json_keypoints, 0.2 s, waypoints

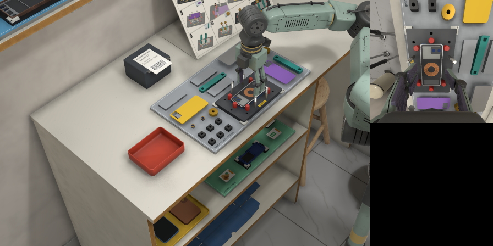R 622 -7 926, 0 0 -100, 100 -1 0, 64. Base. Camera -127 984 2080, 50 -46 -73, -72 -69 -5
{"arm": {"points": [621.6, -6.8, 1046.3, 579.7, -6.9, 926.3, 663.3, -7.9, 926.3]}, "base": [0.0, 0.0, 0.000]}

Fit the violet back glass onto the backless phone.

{"arm": {"points": [622.0, -19.4, 1065.7, 597.3, -16.4, 945.7, 646.4, -23.4, 945.7]}}
